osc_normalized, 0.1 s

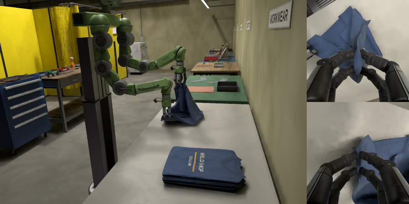R 451 -40 884, -4 21 -98, -18 96 21, 0, tips 18 -7 147, 18 9 148, -18 8 148, -18 -8 148. L 517 180 1067, 0 0 -100, 47 88 0, 1, tips 19 8 145, 18 -9 144, -18 -11 145, -18 8 144. Base. Camera 798 -1582 1448, -27 92 -28, 96 26 -5

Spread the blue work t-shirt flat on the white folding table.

[0.004, -0.009, 0.016, 0.000, -0.013, 0.015, 1.00, 0.000, 0.000, 0.000, 0.000, 0.000, 0.000, 0.000, 0.000, 0.000, 0.000, 0.000, 0.000, 0.000, 0.000, 0.000, 0.000, 0.000, 0.000, 1.00, 0.000, 0.000, 0.000, 0.000, 0.000, 0.000, 0.000, 0.000, 0.000, 0.000, 0.000, 0.000, 0.000, 0.000, 0.000]
